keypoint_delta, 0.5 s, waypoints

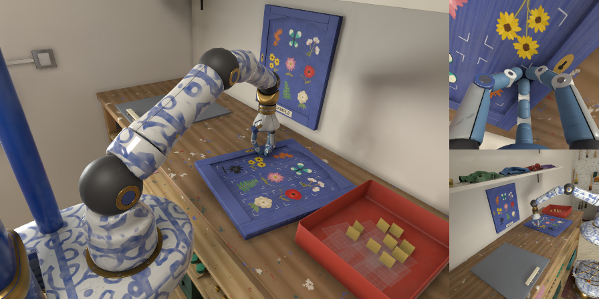R 165 563 895, 5 99 -9, -45 10 89, 7, tips 0 -12 147, 10 5 147, -10 6 146. Base. Camera 593, 2 53 85, 100 -3 0

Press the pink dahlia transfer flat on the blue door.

R485501511500500504503499495t500500500i500501500m500500501 B500500500
